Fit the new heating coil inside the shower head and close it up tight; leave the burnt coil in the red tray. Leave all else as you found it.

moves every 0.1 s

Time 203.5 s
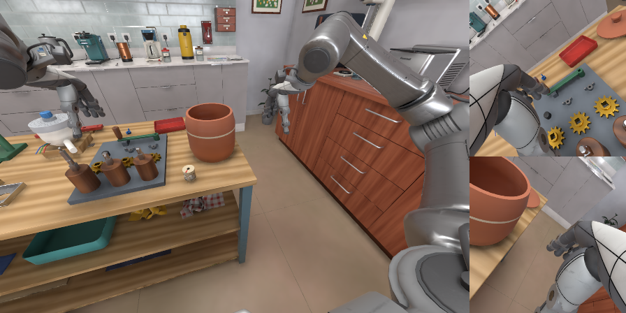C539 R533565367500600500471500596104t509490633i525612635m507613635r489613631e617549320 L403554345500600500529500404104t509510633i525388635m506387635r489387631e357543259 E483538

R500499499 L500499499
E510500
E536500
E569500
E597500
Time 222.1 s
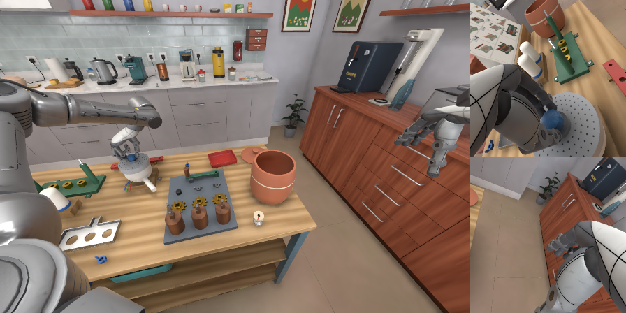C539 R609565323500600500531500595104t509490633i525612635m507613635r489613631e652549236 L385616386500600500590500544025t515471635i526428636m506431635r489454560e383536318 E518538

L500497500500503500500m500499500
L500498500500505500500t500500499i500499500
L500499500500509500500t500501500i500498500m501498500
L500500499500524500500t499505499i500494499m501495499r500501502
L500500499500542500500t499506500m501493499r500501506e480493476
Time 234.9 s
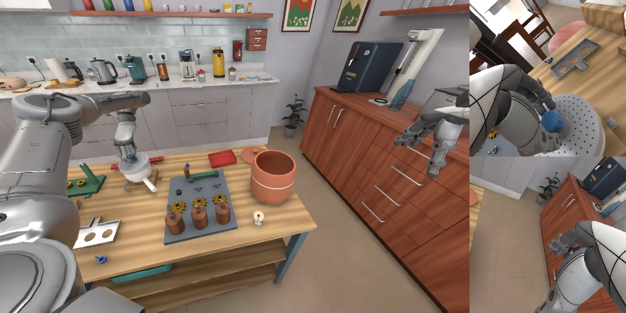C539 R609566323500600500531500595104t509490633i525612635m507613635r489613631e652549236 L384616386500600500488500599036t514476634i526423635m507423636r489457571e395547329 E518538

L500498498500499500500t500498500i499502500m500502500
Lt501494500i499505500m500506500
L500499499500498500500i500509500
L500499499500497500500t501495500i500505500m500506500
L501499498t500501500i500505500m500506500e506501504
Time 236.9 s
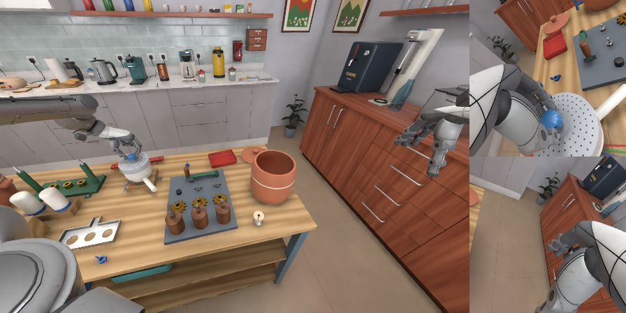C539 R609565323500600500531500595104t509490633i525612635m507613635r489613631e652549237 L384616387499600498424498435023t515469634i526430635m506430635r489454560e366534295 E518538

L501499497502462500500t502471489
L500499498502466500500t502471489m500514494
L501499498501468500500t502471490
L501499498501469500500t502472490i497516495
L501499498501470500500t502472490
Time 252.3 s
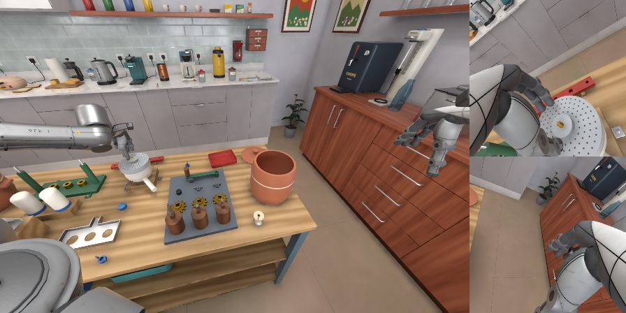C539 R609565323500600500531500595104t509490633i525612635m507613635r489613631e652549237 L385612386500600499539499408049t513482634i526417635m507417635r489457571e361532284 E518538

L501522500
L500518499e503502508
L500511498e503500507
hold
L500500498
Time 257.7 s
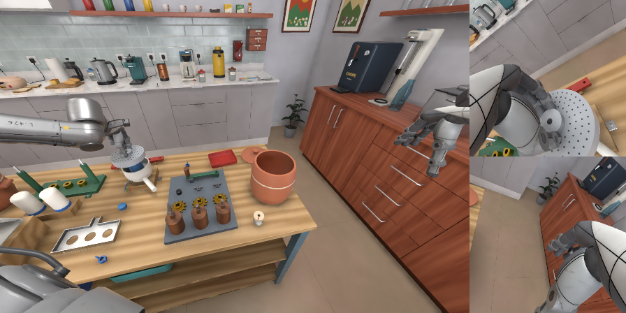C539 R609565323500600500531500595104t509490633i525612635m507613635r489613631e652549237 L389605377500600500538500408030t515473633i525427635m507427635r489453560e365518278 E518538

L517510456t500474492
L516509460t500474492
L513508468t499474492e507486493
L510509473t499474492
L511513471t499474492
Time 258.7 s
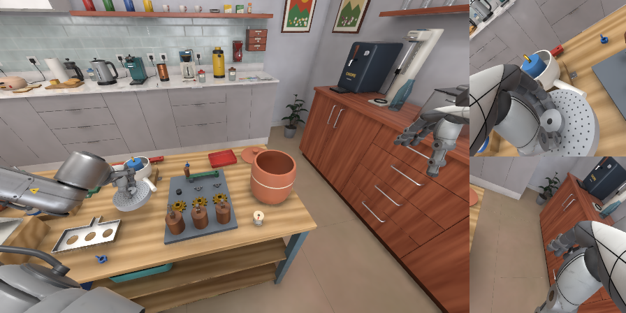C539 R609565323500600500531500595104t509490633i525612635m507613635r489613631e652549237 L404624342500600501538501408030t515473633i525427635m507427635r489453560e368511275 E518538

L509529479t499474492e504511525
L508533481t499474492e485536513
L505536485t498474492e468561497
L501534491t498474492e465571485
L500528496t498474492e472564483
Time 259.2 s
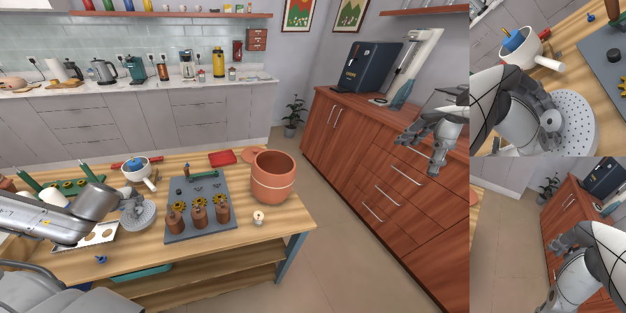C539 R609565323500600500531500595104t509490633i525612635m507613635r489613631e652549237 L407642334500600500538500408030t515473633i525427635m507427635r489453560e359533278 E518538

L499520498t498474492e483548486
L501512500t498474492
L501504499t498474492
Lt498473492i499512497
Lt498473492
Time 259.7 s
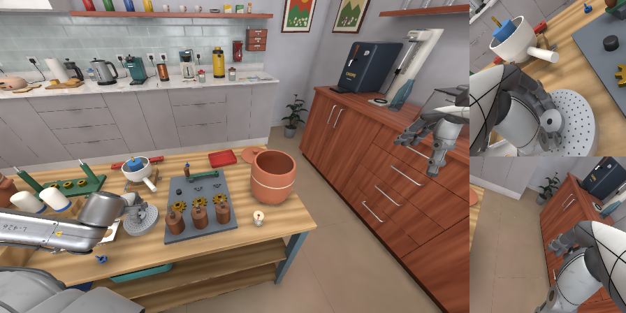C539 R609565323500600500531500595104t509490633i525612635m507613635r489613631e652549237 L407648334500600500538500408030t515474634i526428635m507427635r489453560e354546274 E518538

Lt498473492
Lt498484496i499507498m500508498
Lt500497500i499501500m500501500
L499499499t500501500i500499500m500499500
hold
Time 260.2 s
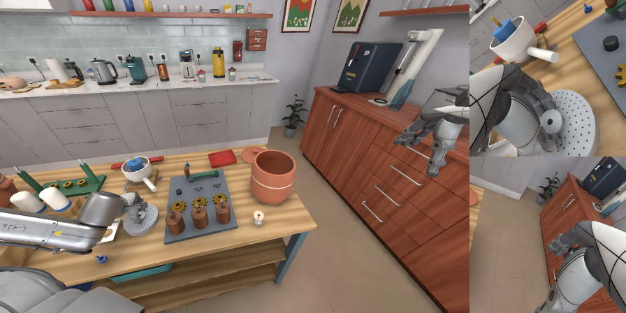C539 R609565323500600500531500595104t509490633i525612635m507613635r489613631e652549237 L407648334500600500538500408034t514476634i526427635m507426635r489453560e354546274 E518538

L500498499i500499500m500499500
L500497499t500500499i500499500m500499500
L500494499t500503500i499496500m500496500
L500486499t499507500i499491500m500491500r500502504
L499479501t498510500i500489500m500489500r500501505
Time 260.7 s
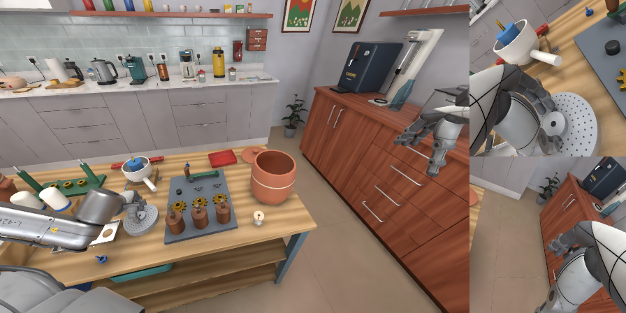C539 R609565323500600500531500595104t509490633i525612635m507613635r489613631e652549237 L407644334500600500538500408045t514480634i525420635m507419635r489454562e356540276 E518538

L497475507t498510500i500488500m500489500r500501506
L493474515t499508500i500490500m500491500r500501506
L488473527t499505500r500501505
L485472535r500502504
L483471538
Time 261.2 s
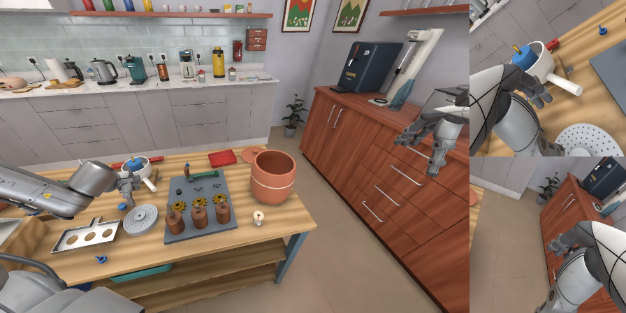C539 R609565323500600500531500595104t509490633i525612635m507613635r489613631e652549237 L401631347500600500538500408066t512490634i525408635m507408635r489456570e369515282 E518538

L484472536
L486475531r500500501e517481505
L489479526e516484506
L490482522
L490482522
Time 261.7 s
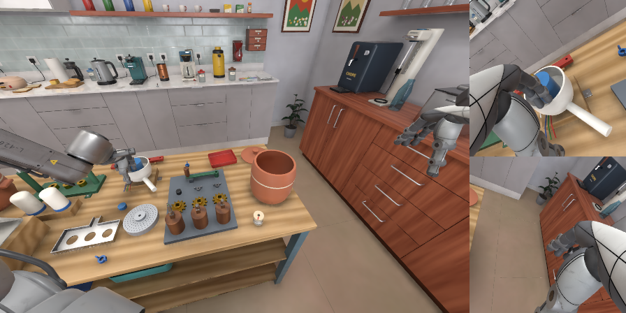C539 R609565323500600500531500595104t509490633i525612635m507613635r489613631e652549237 L395619363500600499538499408066t512490634i525408635m507408635r489457571e378504284 E518538

L487480528
L485479534
L484479538e515496516
L485484537e508504515
L487492530e502510515
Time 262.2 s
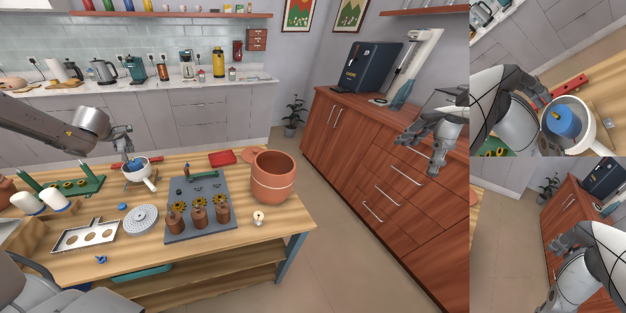C539 R609565323500600500531500595104t509490633i525612635m507613635r489613631e652549237 L387610382500600499538499408066t512490634i525408635m507408635r489457572e386501290 E518538

L489503521e497515514
L493516512
L496526505
L498529501
L500525498
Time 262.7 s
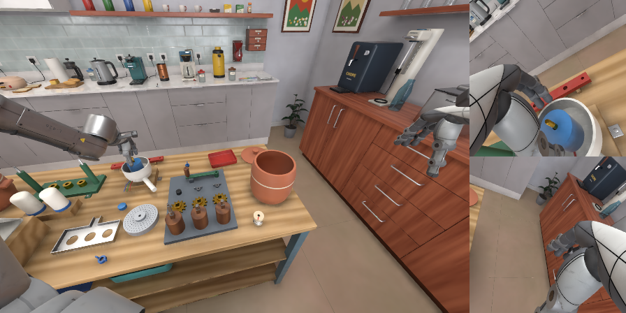C539 R609565323500600500531500595104t509490633i525612635m507613635r489613631e652549237 L385621387500600499538499408066t512490634i525408635m507408635r489457572e382512297 E518538

L500519497
L500512498
hold
hold
hold
hold
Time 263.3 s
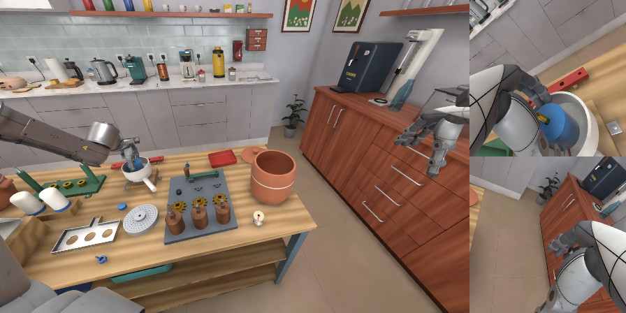C539 R609565323500600500531500595104t509490633i525612635m507613635r489613631e652549237 L384626387500600500538500408066t512490634i525408635m507408635r489457572e379517298 E518538

hold
Lt500498500i500501500m500501500
Lt501494500i500505500m500504500
Lm500505500
Lt501495500i500505500m500505500
Lt501496500i500505500m500505500
Lt501496500i500505500m500505500
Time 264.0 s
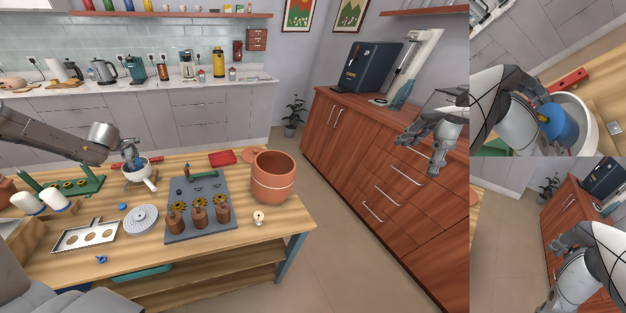C539 R609565323500600500531500595104t509490633i525612635m507613635r489613631e652549237 L384626387500600500538500408055t513485634i525414635m507413635r489457572e379517298 E518538

Lt500501500i500505500m500501500
Lt500498500i500501500m500501500
Lt501489499i500503500m500504499r500500498
Lt501480498i499506499m500508498r500500497
Lt502478497i499509499m500510498r500500497
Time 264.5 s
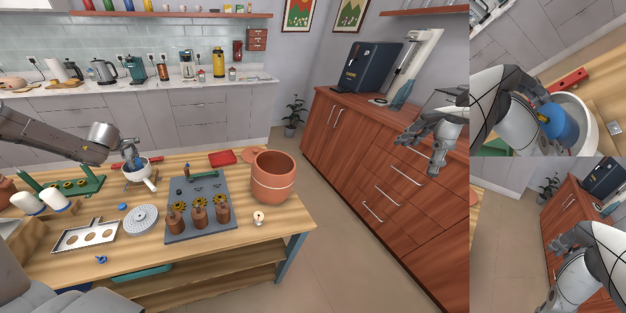C539 R609565323500600500531500595104t509490633i525612635m507613635r489613631e652549237 L384626387500600500538500408052t513483634i526416636m507415635r489456570e379517298 E518538

L500491499t501479496i499511498m500512497r500500497
L500481499t501479496r500500497
L500472498t501479496r500500497
L501466498t501479497r500500497
L501464499t501479497r500499497
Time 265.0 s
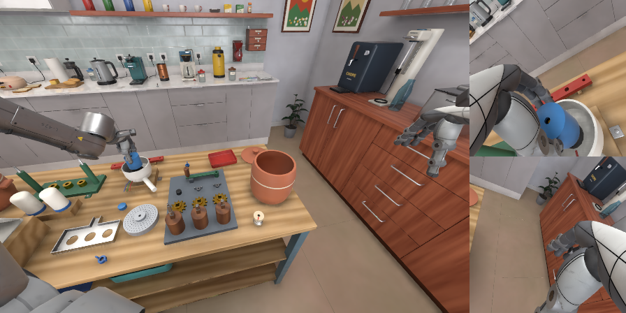C539 R609565323500600500531500595104t509490633i525612635m507613635r489613631e652549237 L385616387500600500538500408051t513483634i526417635m507415635r489456565e381509294 E518538

L500464499t501479497r500499497e512478492
L500467499t501479496r500499497e504485489
L499470498t502479496e500490488
L495480492t502479496r500499498e496495487
L490492485t502479496e492498486
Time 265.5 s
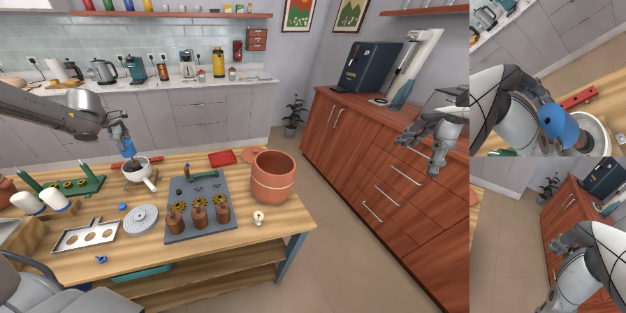C539 R609565323500600500531500595104t509490633i525612635m507613635r489613631e652549237 L384600386500600500538500408051t513483634i526417635m507415635r489455561e382502287 E518538

L483506477t502479496r500498499e486503484
L478517470t502479496e481508482
L474524466t502479496e479512480
L472528464t502479496e480513480
L473532464t502479496e481515483
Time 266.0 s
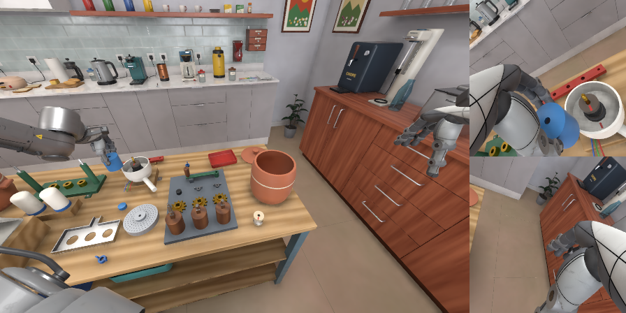C539 R609565323500600500531500595104t509490633i525612635m507613635r489613631e652549237 L372609371500600500538500408050t513483634i526417635m507415635r489453560e372506276 E518538

L474534464t502479496
L475536465t502479496
L476538467t502479496
L477539468t502479496
L478538470t502479496
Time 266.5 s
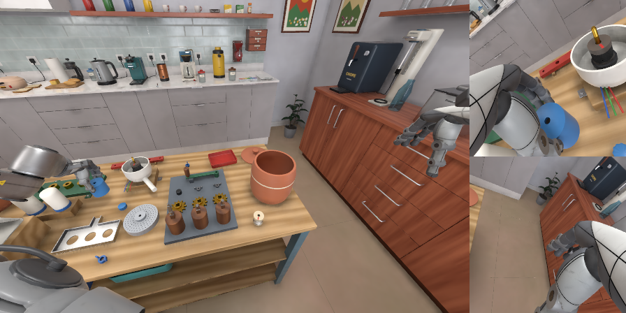C539 R609565323500600500531500595104t509490633i525612635m507613635r489613631e652549237 L359629354500600500538500408050t513483634i526417635m507415635r489453560e363516268 E518538

L484534478t502479496
L492530487t502479496
L497524493t502479496
L499516497t502479496
L500507498t502479496m500511498
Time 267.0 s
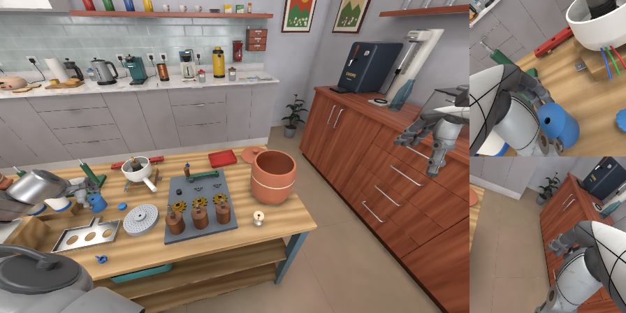C539 R609565323500600500531500595104t509490633i525612635m507613635r489613631e652549237 L354644348500600500538500408050t513483634i526417635m507415635r489453560e359526270 E518538

Lt502479496
Lt502479496
Lt502479497
Lt501482497i499509499m499509498
Lt500492499i499504499m500504499
Lt500501500i500499500m501500500
L500498499m500499500
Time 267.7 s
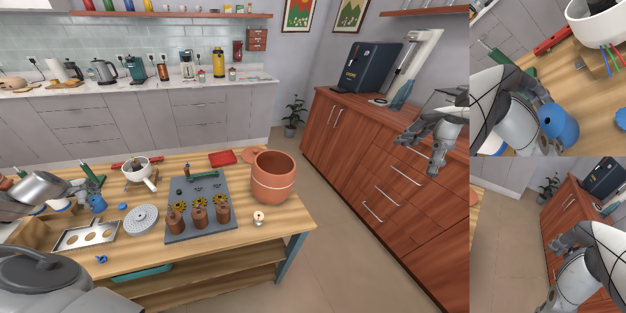C539 R609565323500600500531500595104t509490633i525612635m507613635r489613631e652549237 L354645348500600500538500408052t513484634i526416635m507415635r489453560e359526270 E518538

Li500499500m500499500
L500497499t500500499i500499500m500499500
L500496498t500502500i500498500m500498500
L500489498t499505500i500495500m500495500r500501502
L501480499t499504500r500502506
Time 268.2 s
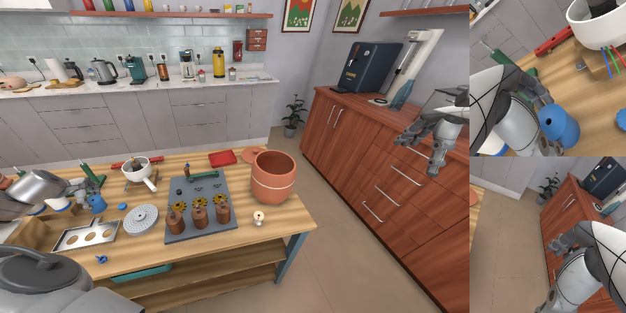C539 R609565323500600500531500595104t509490633i525612635m507613635r489613631e652549237 L354643348500600500538500408058t512487634i526413635m507412635r489453561e359525269 E518538

L504475503t500502500m500498500r500503507
L508474508r500502507
L515474518t500499500r500501505
L523475529r500500504
L528475535r500500502
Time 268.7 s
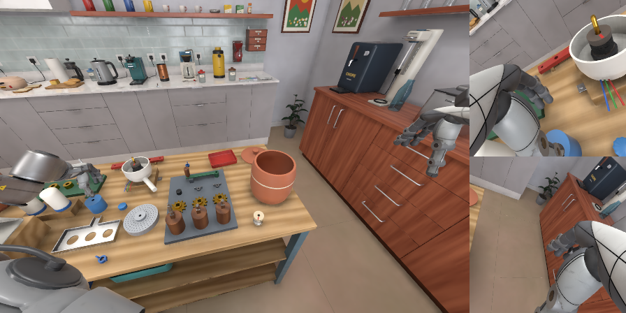C539 R609565323500600500531500595104t509490633i525612635m507613635r489613631e652549237 L361629357500600500538500408063t512489634i526410635m507409635r489456570e363518270 E518538

L530474537
L531473537
L531472537
L530473536
L527476534
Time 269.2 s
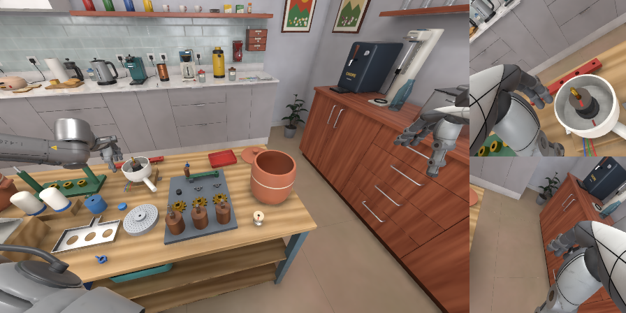C539 R609565323500600500531500595104t509490633i525612635m507613635r489613631e652549237 L377616377500600499538499408062t512488634i526410635m507409635r489456571e362524277 E518538

L522483528
L518492521
L511507512
L505522505
L502529501
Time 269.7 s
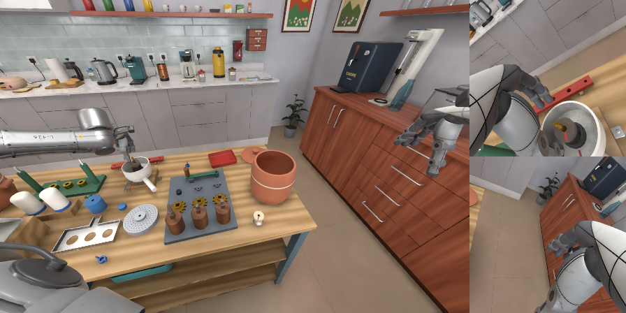C539 R609565323500600500531500595104t509490633i525612635m507613635r489613631e652549237 L384616387500600499538499408062t512488634i526410635m507409635r489456571e359540284 E518538

L501530499
L501525499
L500518499
L500509499
hold
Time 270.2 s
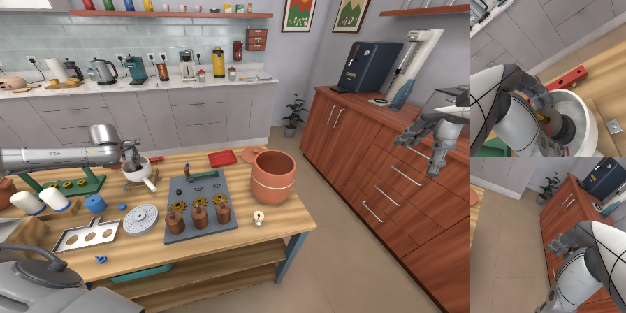C539 R609565323500600500531500595104t509490633i525612635m507613635r489613631e652549237 L385628387500600500538500408062t512488634i526410635m507409635r489456571e358549286 E518538

L501499498
hold
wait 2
Lt500497500i500503500m500503500
Lt501493500i500507500m500507500
Lt502490500i500510500m500510500
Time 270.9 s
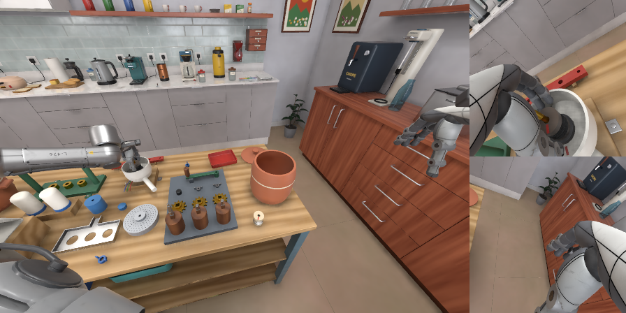C539 R609565323500600500531500595104t509490633i525612635m507613635r489613631e652549237 L385628387500600500538500408057t513486634i526413635m507412636r489456571e358549286 E518538

Lt502489500i500511500m500511500
Lt502490500i500511500m500511500
Lt501491500i500511500m500511500
Lt500499500i499505500m500506499
Lt500501500m500501499
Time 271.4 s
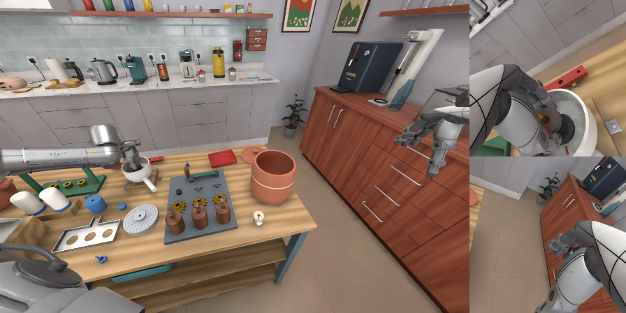C539 R609565323500600500531500595104t509490633i525612635m507613635r489613631e652549237 L385628387500600500538500408033t514476634i526427636m507426636r489456571e358549286 E518538

L500499499t501487497i499506498m499507497r500500499
Lt503469490i498514495m499515494r500500497
Lt505455481i497521492m499522490
Lt505457482m499521491r500500497
L500497499t505457482i497521493m499522491r500500497
L500494499t505457482r500500497
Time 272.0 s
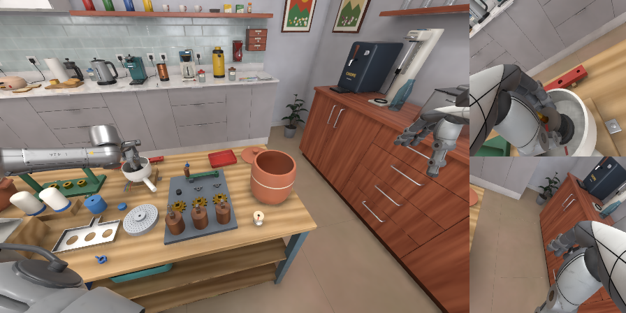C539 R609565323500600500531500595104t509490633i525612635m507613635r489613631e652549237 L385629387500600500538500408028t515473634i525429635m507428635r489456567e358549286 E518538

L500491499t505457482r500500497
L500489499t505458482r500499497
L500490498t504460483i498519493m499520491r500499497
L500490498t504462485i498518494r500499497
L500486499t503463486i497517494m499519492
